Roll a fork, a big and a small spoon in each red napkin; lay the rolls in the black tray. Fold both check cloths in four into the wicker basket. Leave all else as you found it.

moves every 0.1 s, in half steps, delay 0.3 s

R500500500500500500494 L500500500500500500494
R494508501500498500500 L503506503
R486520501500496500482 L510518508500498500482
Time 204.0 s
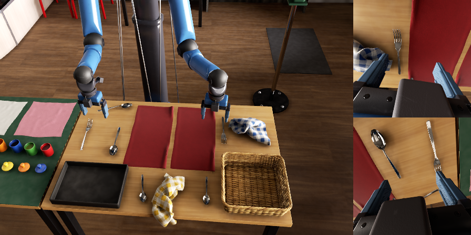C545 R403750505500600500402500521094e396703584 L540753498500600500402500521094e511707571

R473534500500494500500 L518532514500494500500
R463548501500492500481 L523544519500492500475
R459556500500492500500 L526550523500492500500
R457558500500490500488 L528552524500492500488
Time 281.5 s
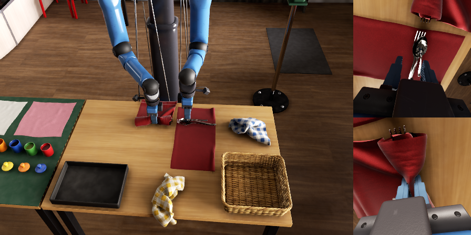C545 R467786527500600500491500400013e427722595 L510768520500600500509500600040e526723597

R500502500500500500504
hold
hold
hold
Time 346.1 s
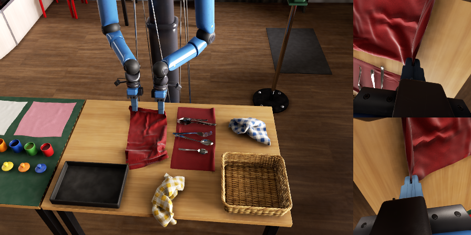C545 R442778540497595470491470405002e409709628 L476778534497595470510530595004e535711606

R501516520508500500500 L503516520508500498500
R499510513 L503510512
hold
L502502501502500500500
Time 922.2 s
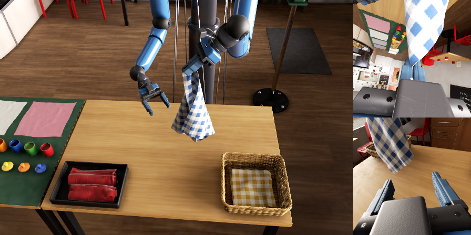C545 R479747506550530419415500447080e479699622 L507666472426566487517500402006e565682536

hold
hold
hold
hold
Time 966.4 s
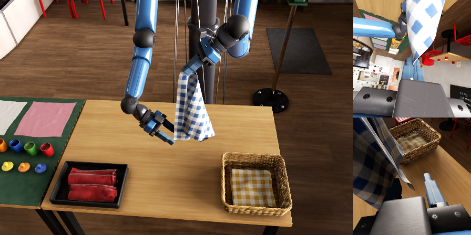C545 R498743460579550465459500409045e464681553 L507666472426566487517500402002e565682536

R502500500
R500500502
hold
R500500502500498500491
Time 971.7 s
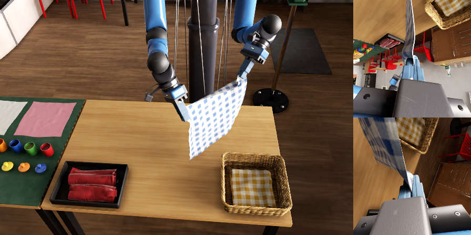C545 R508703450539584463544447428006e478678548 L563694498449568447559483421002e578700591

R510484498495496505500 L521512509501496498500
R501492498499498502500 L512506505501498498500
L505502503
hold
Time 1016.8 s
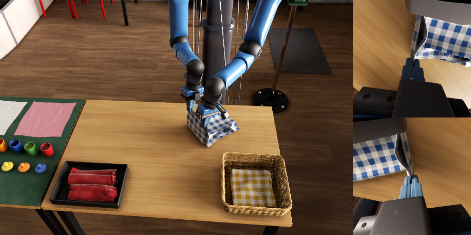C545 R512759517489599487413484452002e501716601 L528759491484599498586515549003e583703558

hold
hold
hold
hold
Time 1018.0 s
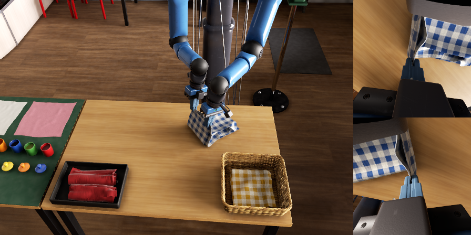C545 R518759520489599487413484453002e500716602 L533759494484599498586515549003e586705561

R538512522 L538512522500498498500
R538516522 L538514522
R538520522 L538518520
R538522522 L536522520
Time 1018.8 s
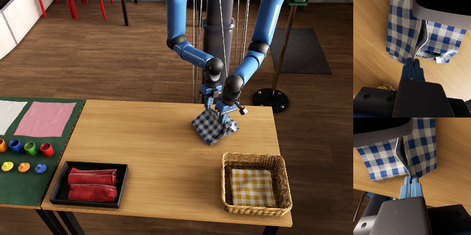C545 R537767530490599488413485453002e497716602 L551767504484599497585515550003e599713575

R533526517498498500500 L531524517500500502500
R531526517499500502500 L528524516499500502500
R528524516 L526524514
R524522513 L522520513499500502500
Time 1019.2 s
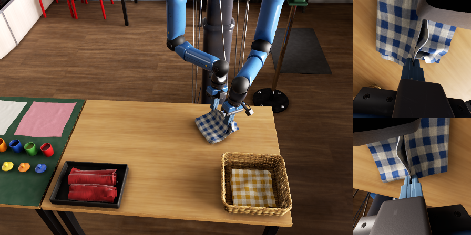C545 R543772533489599487414484452002e497716601 L558771507484599498585515550003e602714580

R519520512500500500500 L519520512
R517518510 L517518510
R514516509 L514516509
R512514507498500500500 L512512507
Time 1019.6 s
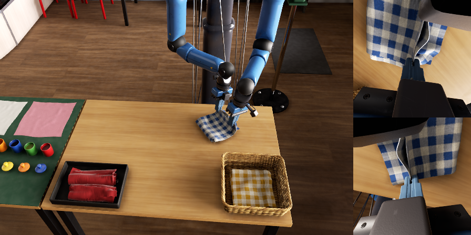C545 R549778536488598487414483452002e498716599 L563776510482598497585517550003e605715585

R508512506 L507510504
R505508505 L505508503498500500500
R503504503 L503506503
L502502501
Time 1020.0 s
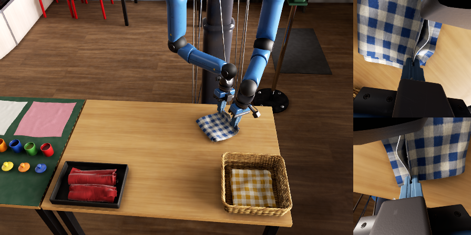C545 R552781538488598486414482452002e498716597 L566780512482598497585517550003e607716587

R500500500500500502500
hold
hold
R500500500500500500510 L500500500500500502510
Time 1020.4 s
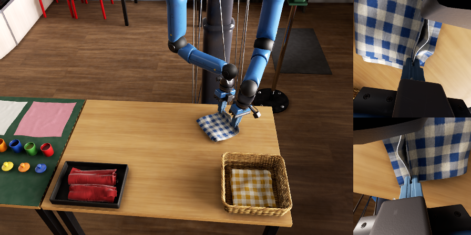C545 R553782539487598486414482452002e499716597 L567781512482598496585518549003e607716588

R500500500500500500505 L500500500500500502504
R500500502500500500510 L500500500500500500510
hold
hold
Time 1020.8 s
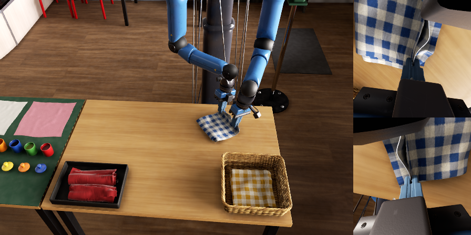C545 R553782539487598486414482452002e499716597 L567781512481598496585518549003e607716588

hold
hold
hold
hold
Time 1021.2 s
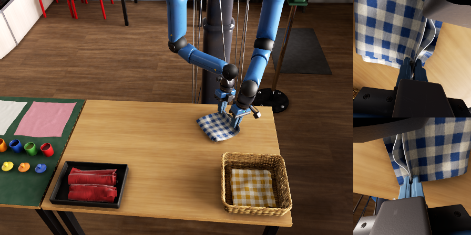C545 R553782539487598486414482452012e499716597 L567781512481598496585518549013e607716588

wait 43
R500498500500500500508 L500498502500500500508
hold
R502500501500500500511 L502500501500500500511
R505496503 L505496503
R507490504 L507490504
R510482506 L507482504
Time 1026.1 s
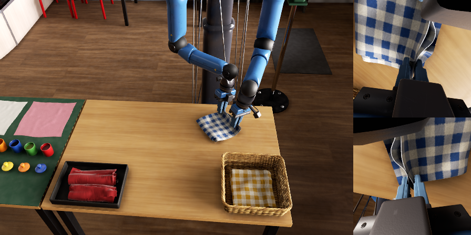C545 R553782539487598486414482452024e499716597 L567781512481598496585518549024e607716589

R510476506500500500504 L510474506500500500504
R507470504501500498500 L510470506
R507466502501500498503 L507468504501500498503
R503468503501500498500 L502470501503500495500
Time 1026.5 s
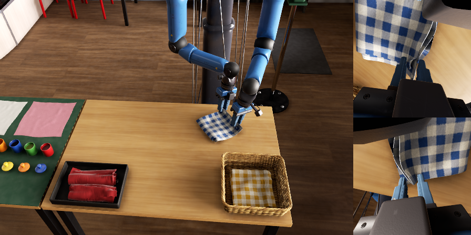C545 R555779540487598486414482452028e499716597 L569778513481598496585518549028e608716590

R500472502503500495504 L500474500503500495503
R493480496503500495500 L493480496503500495500
R486486491503500495500 L486486491503500495500
R488492493 L488492493503500495500
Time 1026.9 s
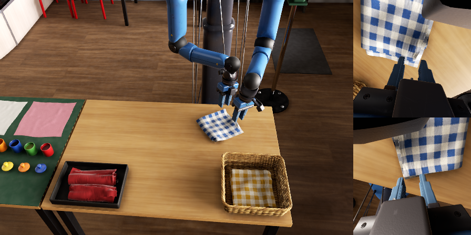C545 R556772541489599487414484452035e499716597 L570771514483599497585516550034e608716590

hold
hold
hold
hold
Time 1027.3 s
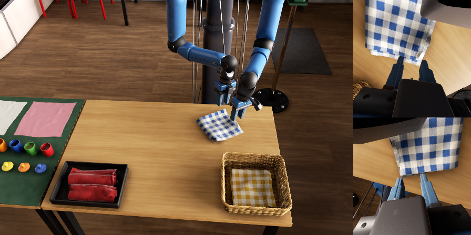C545 R554770539493599489413488452034e498716598 L568769513487599499586512550034e607715587

hold
R502500500 L502500500
hold
hold
hold
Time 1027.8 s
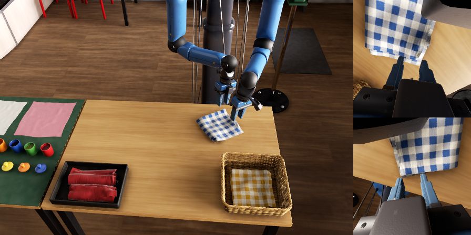C545 R554770539492599489413488452034e498716598 L568769513487599499586512550034e607715587

R484494492501500498503 L486496491501502498504
R466490479505500495506 L469492481503502495507
R459490473504500493500 L459490475505500495500
R457494473502500493508 L457492473504500493504
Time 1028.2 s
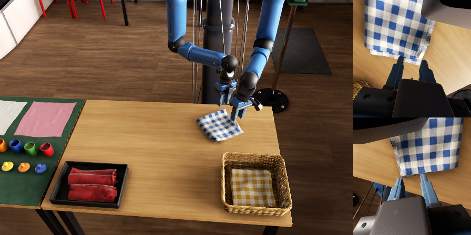C545 R553769538493599489413488452034e498716598 L567768512488599500586511550034e606715585

R459496477503498495500 L461496476502500493500
R464498478503498495500 L466500479503500495500
R466500479503500495500 L469500481503500495500
R467502481503500495503 L467502481503500495503
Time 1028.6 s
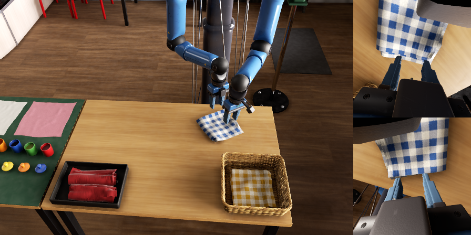C545 R545768533498600492413494451042e497716601 L559767507492600502587506549043e601714578

R467506481503500495500 L466506479503500495500
R466508479503500495500 L466508479
R466510479 L467510481501502496500
R467512481501500498500 L469512481503502495500
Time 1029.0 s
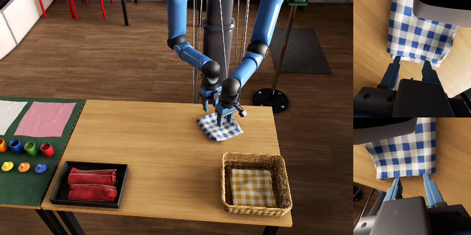C545 R537768529502600494413499451045e498716603 L552768503496600505587501550046e595711570

R471512482503500497500 L471512482503500497500
R476510485501500498503 L476512485501500498503
R481508488501500498500 L481510488501500498500
R486506493 L486506493
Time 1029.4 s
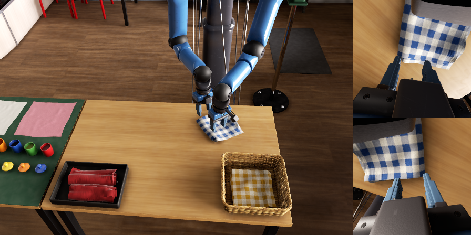C545 R529771524506600497413504451045e500716602 L543771498500600507587497549046e587705561

R493504498 L493502498
hold
hold
L500500500
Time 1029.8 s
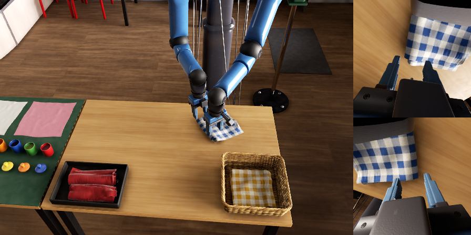C545 R525772522507600498413505451048e501716601 L540772496501600508587495549049e584703557

hold
hold
hold
R500510500 L500510502
R498520500 L500522502
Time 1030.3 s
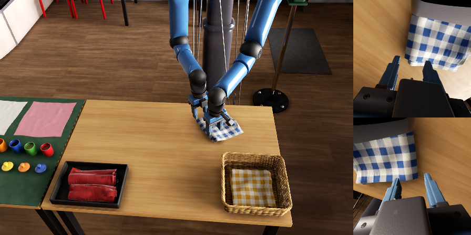C545 R525772523507600497413505451048e501716601 L540772496501600508587495549049e584703557

R498530500 L498532500
R499538502 L496536501
R498538500 L496536501
R496532501 L498532500
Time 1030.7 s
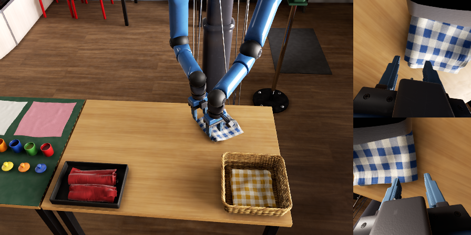C545 R525777523507600498413505451048e501716601 L540777497501600508587495549049e583702557

R499524502 L498524500
R500516502 L498516500
R500508500
hold
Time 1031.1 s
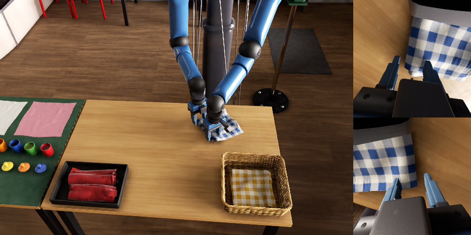C545 R525784523507600498413505451048e501716601 L539784497501600508587495549049e582701555

hold
hold
R500502502 L500504500
R500506502 L500512502
R500506500 L500514502
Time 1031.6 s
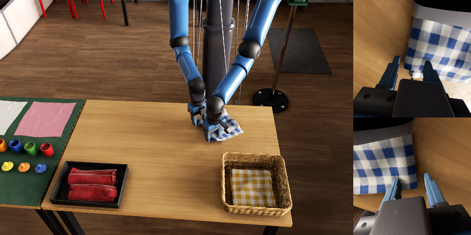C545 R525785523507600497413505451048e501716601 L539785497501600508587495549049e581700554

L500512502
R500502500 L500508500
R500504500
R502504500500500500494 L502506501500500500493
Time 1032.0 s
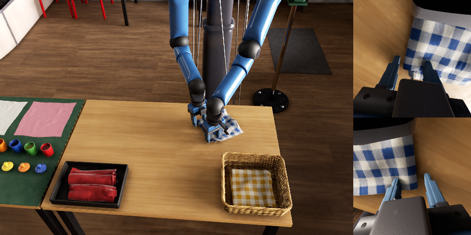C545 R525786523507600497413505451048e501716601 L539787497501600508587495549049e581699554

R504502501 L505506503
R505500503500500500488 L507506504500500500487
R505500503 L508506506
R505500503500500500494 L507508504500500502494
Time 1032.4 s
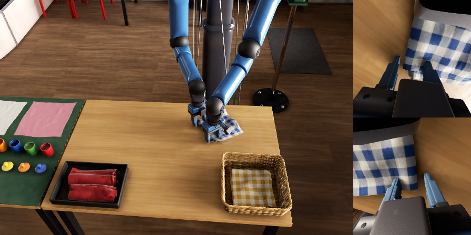C545 R525787523507600497413505451048e501716601 L539787497502600508587495549049e581699553

R507500502 L508508506
R507502502500500500494 L508508506500500502493
R507504502 L510508506
R505506505500500500493 L510508506500500500493
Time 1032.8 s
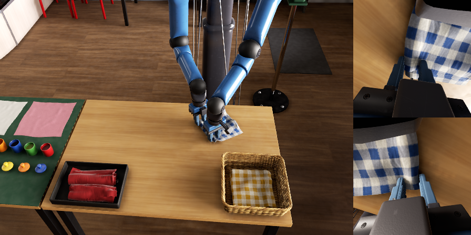C545 R526787524507600497413505451030e501716601 L541787498502600507587495549031e582701555

R505504505 L510508508
R505506505502500500493 L510508508502500500492
R505506505 L510508506
R505506505500500500495 L510510506502500500494
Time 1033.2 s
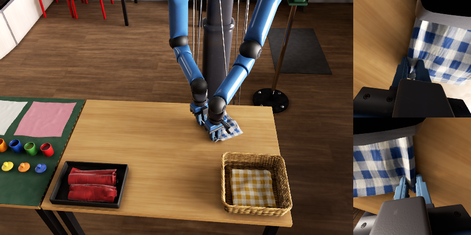C545 R528787524507600497413504451019e500716602 L542787498501600507587496549020e583702556

R506506507 L512510505
R506506507502500500495 L512508507
R505508505 L512510507
R505506505 L510510506
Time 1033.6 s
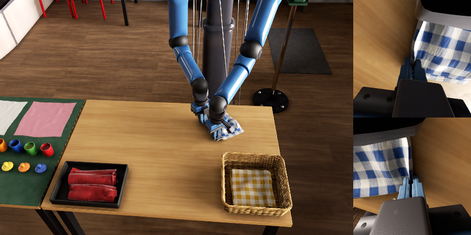C545 R529787525507600496413505451007e500716602 L543787499501600507587496549009e584703557

hold
hold
R499508502 L505508503
hold
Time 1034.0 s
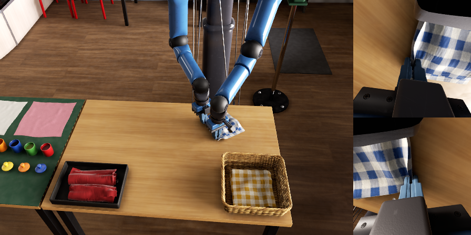C545 R530787526508600497413505451003e500716602 L544787500501600507587495549009e585704558

hold
R500506502 L505506503
R500502502 L505502503
R501494504 L505496503
R501486504 L505490503
R502480501499500502500 L505482503498498500495
R502478501499500504500 L503478503499498502500
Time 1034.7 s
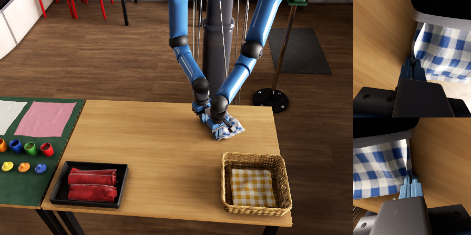C545 R530787526508600497413505451003e500716602 L544787500501600508587495549007e586704559

R503474503497500505500 L503474503497500505500
R505470503496500507500 L505470503496500507500
R507466504494500510500 L507466504496500509500
R507462504494500510500 L509464504494500510500
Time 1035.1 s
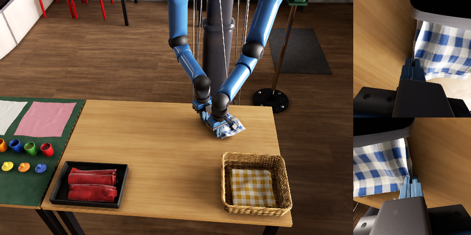C545 R531783526506600497413504451003e500716603 L545783500500600507587496549003e587706561

R509462504494500510500 L510464506494500510500
R510466506496500509500 L508466506496500509500
R505474505498500507500 L507474502498500507500
R502482501 L504482501497498503500
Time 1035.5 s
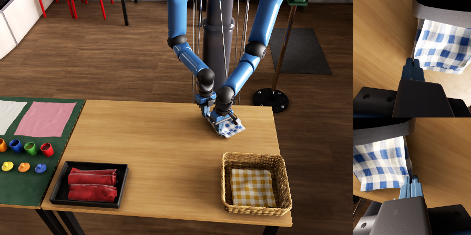C545 R532775527499600492413495451003e498715604 L547775501493600503587505549003e593710568

R502490500499500502500 L500490502
hold
L500500500
hold
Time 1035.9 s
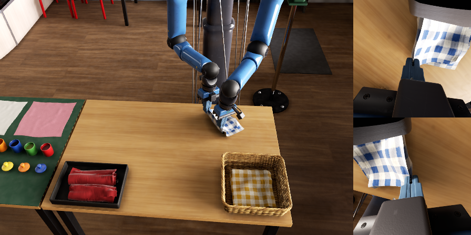C545 R533770528495599490413491451003e498715603 L548770502489599500586510550003e595711571

L500500500500500502500
hold
hold
R500500502
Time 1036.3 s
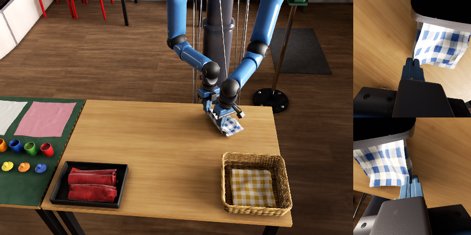C545 R533769528494599490413490451003e498715603 L548769502489599500586510550003e595711571

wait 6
R500500500
R498504499 L498504499
R495510497500500498500 L495508497
R493514496 L493512496500502498500
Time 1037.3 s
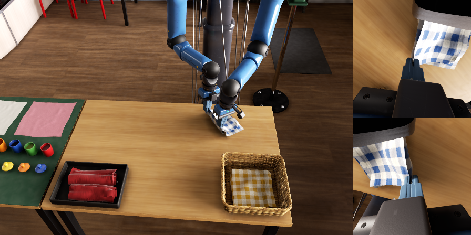C545 R534769528494599490413490451003e497715603 L548769502488599500586510550003e595711571

R493518496 L491518496501502498500
R493520496501500498500 L490518494501500498500
R493520496 L492518494
R493518496 L493518496
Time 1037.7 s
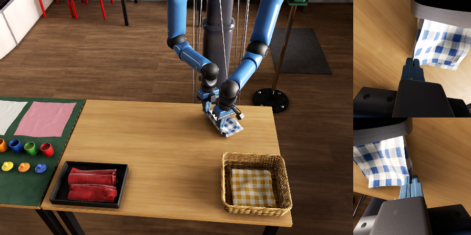C545 R532772527495599490413491451003e498715604 L547772501489599501587509549003e594710569

R495518497502500500500 L495518497501500498500
R495518497501500498500 L495518497
R495518497 L493518496
R495518497500500498500 L493518498500500498500
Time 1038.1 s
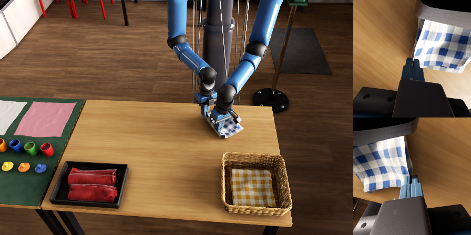C545 R531776526496600491413492451003e498715604 L545775500490600501587508549003e593709567

R495518497501500498500 L495518497501500498500
R495518497 L497518497501500498500
R495518497501498498500 L497516497
R496516499 L496516499
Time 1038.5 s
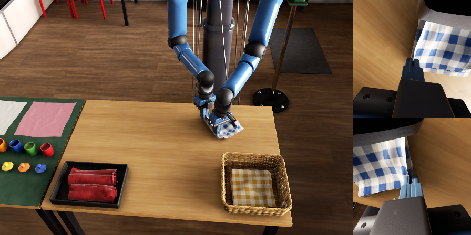C545 R530781526498600492413494451003e499716603 L544780500492600502587505550003e590708564

R498512499 L498514500501500498500
R498510500 L498510500
R500508498 L500512500501500498510
R500504498501500498500 L501510498501500498507
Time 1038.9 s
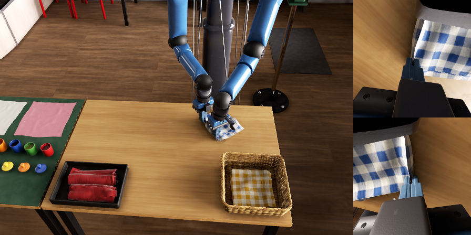C545 R529784525500600493413496451003e499716603 L543784499493600503587504550003e589707563

L499502496500500498519
L500496498
L500492502500500498522
L499492502
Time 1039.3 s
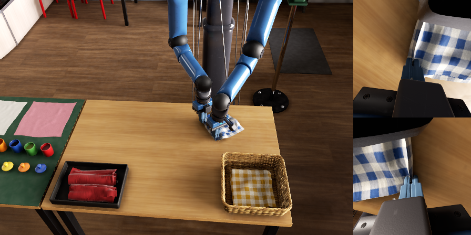C545 R529786525501600493413497451003e499716603 L543785499495600504587502550005e588706561

L498494499499500496527
hold
L498500499501500498504
hold
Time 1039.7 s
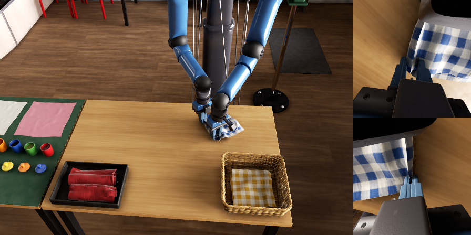C545 R529786525501600493413497451003e499716603 L542784499497600504587501550039e587705561

hold
hold
hold
hold
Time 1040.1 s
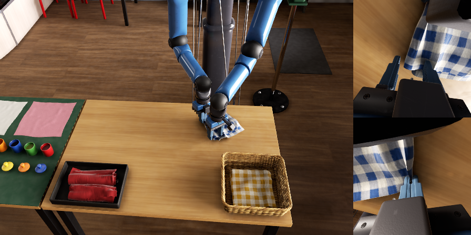C545 R528786525501600494413498451003e499716603 L542784498498600504587499550048e586705560

hold
L500506500500500498504
L502520501
L503524503
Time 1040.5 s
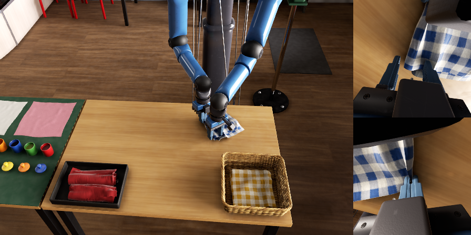C545 R529786525501600494413497451003e499716603 L542784498498600504587499550048e586705560

L502516501500500498500
L502512501
hold
L503508503500500502494
